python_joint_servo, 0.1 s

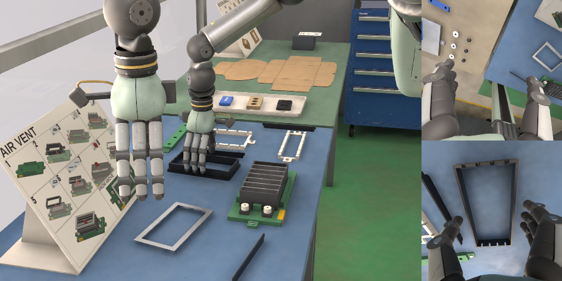R joints 81 31 -116 68 -59 4 45, 593 -271 38, 0 -1 -100, 9 100 -1, 109, tips 0 -65 145, 23 63 146, 0 62 147, -23 63 146. L joints -35 128 28 111 -66 23 -114, 479 391 325, -1 1 -100, 34 -94 -1, 126, tips 0 76 145, 23 -74 147, 0 -74 147, -23 -74 147. Torso joints 890. Base. Camera 166 1087 679, 26 -88 -38, -96 -28 -2
right.servo_j([1.422, 0.539, -2.030, 1.194, -1.027, 0.062, 0.792])
right.gripper.move(0.109)
right.move_thumb(0.000, -0.065, 0.145)
right.move_index(0.023, 0.063, 0.146)
right.move_middle(0.000, 0.062, 0.147)
right.move_ring(-0.023, 0.063, 0.146)
left.servo_j([-0.609, 2.236, 0.480, 1.933, -1.157, 0.408, -1.994])
left.gripper.move(0.126)
left.move_thumb(0.000, 0.076, 0.145)
left.move_index(0.023, -0.074, 0.147)
left.move_middle(0.000, -0.074, 0.147)
left.move_ring(-0.023, -0.074, 0.147)
torso.move(0.890)
base.move(0.000, 0.000, 0.000)

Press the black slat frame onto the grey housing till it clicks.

right.servo_j([1.400, 0.529, -2.032, 1.169, -1.008, 0.059, 0.781])
right.gripper.move(0.110)
right.move_thumb(0.000, -0.064, 0.145)
right.move_index(0.023, 0.063, 0.147)
left.servo_j([-0.607, 2.235, 0.480, 1.935, -1.158, 0.408, -1.994])
